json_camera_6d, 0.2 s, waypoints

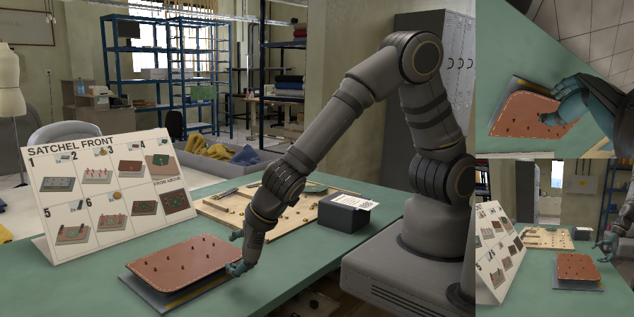R -10 198 771, -55 31 78, -1 93 -37, 44, tips 12 11 104, 18 68 105, 3 67 105. Base. Camera 450, -1 -97 -24
{"arm": {"position": [-0.010, 0.198, 0.771], "rotation": [0.836, 0.208, 0.508, -0.007, 0.929, -0.370], "gripper": 0.044, "thumb": [0.012, 0.011, 0.104], "index": [0.018, 0.068, 0.105], "middle": [0.003, 0.067, 0.105]}, "base": [0.000, 0.000, 0.000]}

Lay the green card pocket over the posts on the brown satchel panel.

{"arm": {"position": [-0.010, 0.182, 0.768], "rotation": [0.908, 0.214, 0.361, -0.031, 0.893, -0.450], "gripper": 0.044, "thumb": [0.013, 0.011, 0.104], "index": [0.018, 0.068, 0.106], "middle": [0.003, 0.067, 0.105]}, "base": [0.000, 0.000, 0.000]}
